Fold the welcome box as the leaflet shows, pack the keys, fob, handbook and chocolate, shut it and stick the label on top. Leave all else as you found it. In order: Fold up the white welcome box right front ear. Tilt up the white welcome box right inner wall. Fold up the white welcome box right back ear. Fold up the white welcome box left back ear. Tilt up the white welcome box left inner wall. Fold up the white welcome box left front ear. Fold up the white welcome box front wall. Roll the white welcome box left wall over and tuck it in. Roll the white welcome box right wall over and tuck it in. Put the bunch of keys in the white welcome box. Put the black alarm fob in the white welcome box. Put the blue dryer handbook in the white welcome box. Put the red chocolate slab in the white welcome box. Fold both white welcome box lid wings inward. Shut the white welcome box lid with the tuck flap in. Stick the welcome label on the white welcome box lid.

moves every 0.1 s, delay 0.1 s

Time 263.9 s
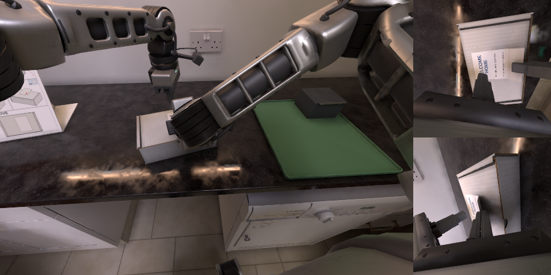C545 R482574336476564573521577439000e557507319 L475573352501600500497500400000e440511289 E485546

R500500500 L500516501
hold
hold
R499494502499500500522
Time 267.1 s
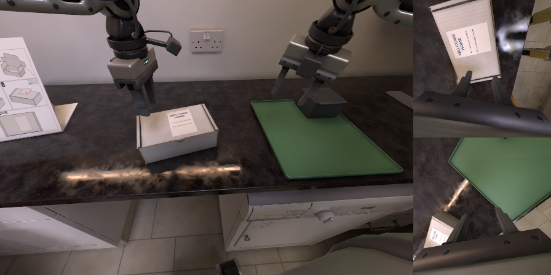C545 R553553340493598519585516450060e614512288 L463558333500600500488500401045e416494276 E485546

L451490484500504500507
L451489484499503500500
L455489485499503500500
L472494490
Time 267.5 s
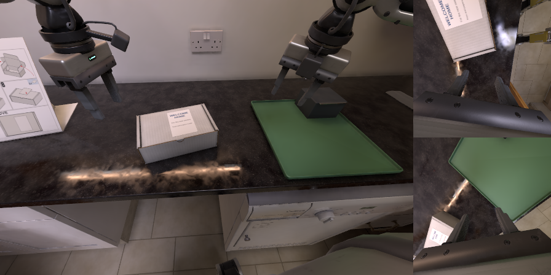C545 R553553340493598519585516450060e614512288 L442553326500600501482501402060e401494264 E485546

L490498497500501501500
hold
hold
hold
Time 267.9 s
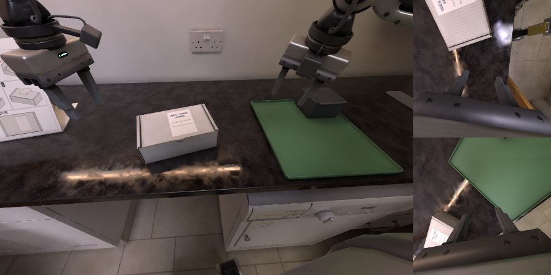C545 R553553340493598519585516450060e614512288 L432551323500600500480500402060e397494260 E485546

hold
hold
hold
hold
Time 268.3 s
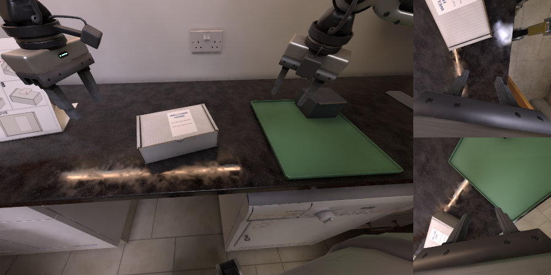C545 R553553340493598519585516450060e614512288 L432551323500600500480500402060e397494260 E485546

hold
hold
hold
hold
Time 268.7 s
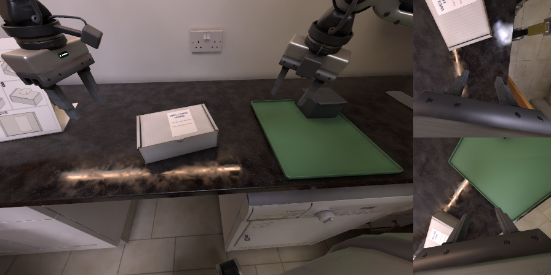C545 R553553340493598519585516450060e614512288 L432551323500600500480500402060e397494260 E485546

done
